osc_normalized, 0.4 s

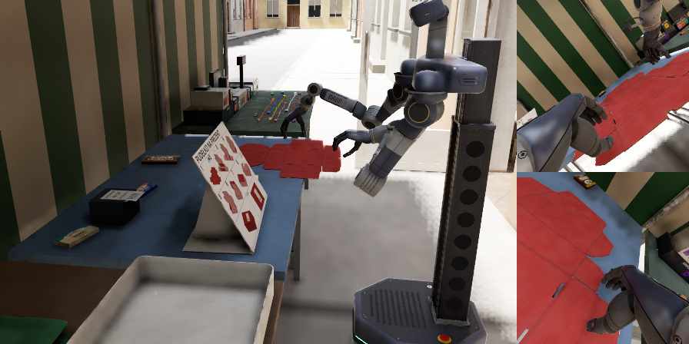R 564 -461 849, -9 0 -100, 99 4 -9, 73, tips 15 3 125, 22 92 126, 4 88 126, -13 91 122, -28 93 108. L 336 -141 868, 58 -9 -81, -80 12 -59, 32, tips 15 -23 125, 21 -70 125, 4 -70 125, -12 -71 122, -28 -72 109. Base. Camera 318 1761 1398, 18 -93 -31, -98 -18 -1

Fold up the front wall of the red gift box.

[-0.052, 0.190, -0.007, 0.024, -0.028, 0.455, -1.00, -0.001, -0.045, -0.013, -0.004, 0.041, -0.010, 0.000, 0.067, -0.003, 0.000, 0.070, -0.007, 0.000, 0.040, -0.024, -0.024, -0.052, -0.095, -0.004, -0.082, 0.013, 0.35, 0.000, 0.000, 0.000, 0.000, 0.000, 0.000, 0.000, 0.000, 0.000, 0.000, 0.000, 0.000, 0.000, 0.000, 0.000, 0.000, 0.000, 0.000]
